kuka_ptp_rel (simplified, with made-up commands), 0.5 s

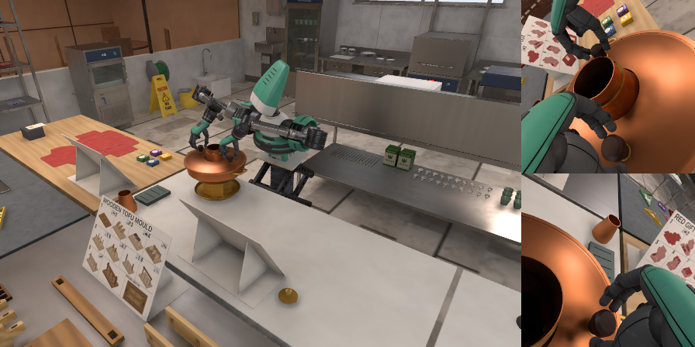R joints 150 53 -111 121 86 -87 83, 483 -174 233, -1 -1 -100, 95 -33 0, 38, tips 15 20 124, 24 72 125, 6 73 125, -10 41 60, -22 40 55. L joints 126 43 -91 101 121 -66 -19, 477 34 233, 0 1 -100, -21 98 1, 38, tips 15 -20 125, 23 -74 125, 6 -73 125, -10 -40 62, -21 -40 54. Torso joints 174. Base. Camera 1579 1115 981, -68 -55 -48, -62 78 0

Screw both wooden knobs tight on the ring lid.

R: PTP_REL {A1 -10.40, A2 11.80, A3 7.74, A4 -7.80, A5 23.28, A6 17.70, A7 -73.34}
R: GRIP(37.2)
R: SET_ring({ring_x 0.1, ring_y 0.1, ring_z 1.5})
R: SET_little({little_x -1.0, little_y 0.9, little_z 0.4})
L: PTP_REL {A1 18.87, A2 -7.02, A3 -13.86, A4 11.88, A5 -25.86, A6 -4.49, A7 77.45}
L: GRIP(38.0)
L: SET_index({index_x 0.2, index_y 1.4, index_z 0.0})
L: SET_ring({ring_x 0.1, ring_y 0.2, ring_z 1.7})
